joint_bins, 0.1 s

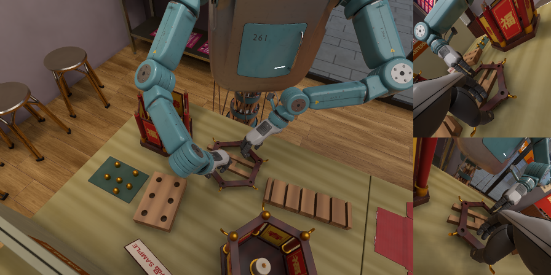R joints 50 30 -47 68 86 -93 -97, 455 -197 839, -1 1 -100, -52 85 1, 32, tips 15 24 124, 24 70 126, 6 70 125. L joints 66 19 -97 104 35 -51 40, 375 -61 840, -1 0 -100, -51 86 0, 31, tips 15 -24 124, 24 -70 125, 7 -70 125. Torso joints 342. Base. Camera 809 -261 1500, -60 5 -80, 6 100 3

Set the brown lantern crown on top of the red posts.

127 127 128 126 127 129 127 84 128 128 128 128 128 128 128 128 128 127 128 128 127 127 129 128 83 128 128 128 128 128 128 128 128 128 128 128 128 128
